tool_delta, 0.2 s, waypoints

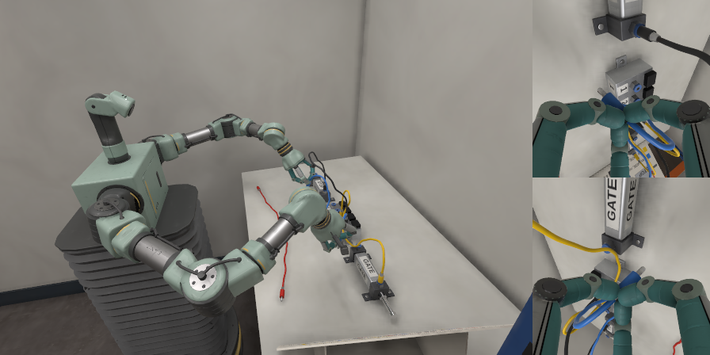R 166 585 634, 45 81 38, -89 35 29, 3, tips 0 -11 133, 5 3 128, -9 7 134. L 119 585 963, 52 81 -25, 78 -34 53, 3, tips 0 11 133, 5 -3 128, -9 -7 134. Base. Camera 718, -5 49 87, 100 9 0

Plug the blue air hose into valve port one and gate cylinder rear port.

R489481515512483514497t500507495i496497498m510493492 L465508523488482487497t500493495i496502499m510508492 B500500500
